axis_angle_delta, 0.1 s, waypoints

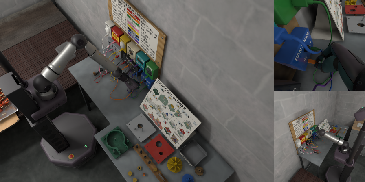R 660 -237 46, 62 8 -78, -9 -98 -17, 0, tips 14 36 125, 19 52 126, 7 44 66, -10 40 59, -21 40 54. Base. Camera 31 -981 1634, 32 39 -87, 79 -62 1

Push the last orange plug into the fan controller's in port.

position: 1.3 0.4 0.2; rotation: 0.16 -0.24 -0.96 1.6; thumb: 0.2 2.0 -0.7; index: 0.0 -1.6 -0.6; middle: 0.0 0.0 -0.3; ring: 0.0 0.1 -0.1; little: 0.0 0.1 -0.2
base: 0.0 0.0 0.0
